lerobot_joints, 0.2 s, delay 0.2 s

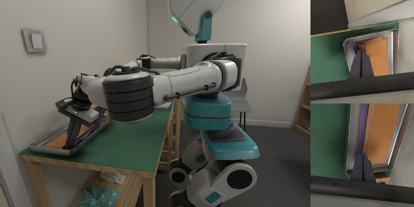R joints 91 4 -99 78 -113 79 -6, 572 25 32, 42 -5 -91, 90 -10 42, 2. L joints 85 45 -91 97 67 -69 -41, 593 213 32, 42 -4 -91, 90 -10 42, 2. Torso joints 262. Base. Camera 213 710 357, 8 -95 -31, -100 -8 -1
{"right_j1.pos": 90.8, "right_j2.pos": 3.8, "right_j3.pos": -98.5, "right_j4.pos": 77.6, "right_j5.pos": -112.6, "right_j6.pos": 78.5, "right_j7.pos": -5.8, "right_grip.pos": 2, "left_j1.pos": 85.2, "left_j2.pos": 45.0, "left_j3.pos": -90.5, "left_j4.pos": 96.5, "left_j5.pos": 67.2, "left_j6.pos": -69.5, "left_j7.pos": -40.5, "left_grip.pos": 2, "t1.pos": 261.9, "forward.pos": 0.0, "left.pos": 0.0, "turn_left.pos": 0.0}

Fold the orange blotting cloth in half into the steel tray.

{"right_j1.pos": 90.8, "right_j2.pos": 3.7, "right_j3.pos": -98.5, "right_j4.pos": 77.6, "right_j5.pos": -112.6, "right_j6.pos": 78.5, "right_j7.pos": -5.8, "right_grip.pos": 16, "left_j1.pos": 85.2, "left_j2.pos": 45.0, "left_j3.pos": -90.5, "left_j4.pos": 96.5, "left_j5.pos": 67.1, "left_j6.pos": -69.5, "left_j7.pos": -40.5, "left_grip.pos": 16, "t1.pos": 261.9, "forward.pos": 0.0, "left.pos": 0.1, "turn_left.pos": 0.0}
